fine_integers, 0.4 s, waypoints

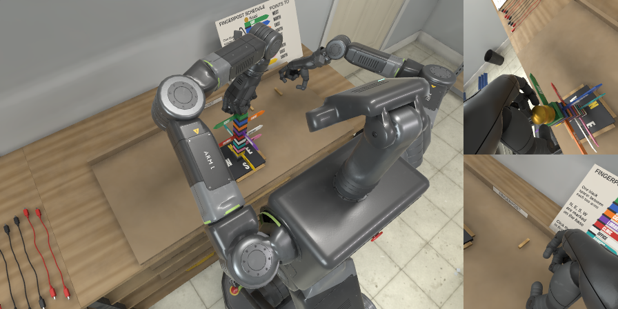R 472 -341 178, -10 29 -95, 94 34 0, 25, tips 16 19 106, 16 75 108, 6 43 74, -10 40 66, -21 39 60. L 398 -50 313, -7 -22 -97, 0 -97 23, 20, tips 17 -22 107, 17 -71 107, 7 -43 74, -10 -40 66, -21 -39 60. Base. Camera -76 328 1004, 43 -31 -85, -57 -82 1
47195,-34082,17814,-16502,-23526,-2611,2532,1613,1885,10628,1631,7495,10785,644,4338,7371,-955,4041,6620,-2124,3879,5958,39835,-5005,31303,29124,-113,-1037,1992,1695,-2229,10662,1692,-7099,10738,652,-4343,7409,-954,-4028,6582,-2126,-3928,5982,0,0,0

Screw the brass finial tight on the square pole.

47209,-34053,17801,-16507,-23535,-2612,2564,1585,1812,10628,1602,7508,10764,645,4317,7341,-960,4004,6502,-2092,3890,5895,39754,-4980,31310,29123,-133,-1037,1406,1718,-2645,10662,1724,-6654,10702,653,-4377,7384,-956,-4035,6560,-2115,-3890,5863,-31,58,4
